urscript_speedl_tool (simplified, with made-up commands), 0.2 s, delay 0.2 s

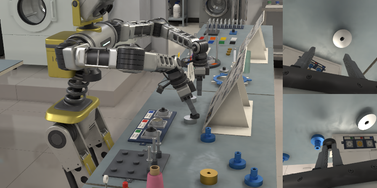R 189 644 1673, 41 91 1, -3 0 100, 12. L 254 680 2034, 0 100 0, 7 0 100, 76. Base. Camera 1567, -1 32 95, 100 2 0

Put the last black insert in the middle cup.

right: speedl(in_tool([0.181, 0.119, -0.064, 0.06, 0.02, 0.13]), a=5)
right: rq_move(234)
left: speedl(in_tool([0.000, 0.000, 0.000, 0.00, 0.00, 0.00]), a=5)
left: rq_move(80)
set_base([0.000, 0.000, 0.00])
